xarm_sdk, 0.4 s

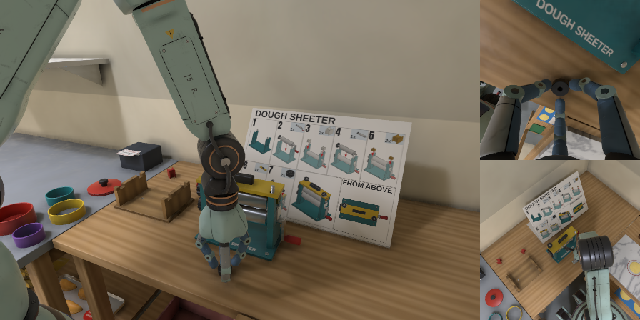R 258 -210 26, 0 1 -100, -1 -100 -1, 33, tips 0 -24 147, 22 13 146, -21 13 147. Base. Camera -133 -422 448, 84 37 -39, 40 -92 -2
arm.set_servo_cartesian([257.6, -210.3, 26.0, -179.6, 0.2, -0.4])
arm.set_gripper_position(198)
arm.move_thumb(0.0, -23.8, 147.0)
arm.move_index(21.6, 12.8, 146.4)
arm.move_middle(-21.4, 12.5, 146.6)
base.move(0.0, 0.0, 0.0)

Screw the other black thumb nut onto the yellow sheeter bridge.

arm.set_servo_cartesian([257.6, -210.1, 17.1, -179.6, 0.1, -0.3])
arm.set_gripper_position(72)
arm.move_thumb(0.0, -17.3, 145.2)
arm.move_index(16.6, 9.8, 144.6)
arm.move_middle(-15.2, 8.9, 144.8)
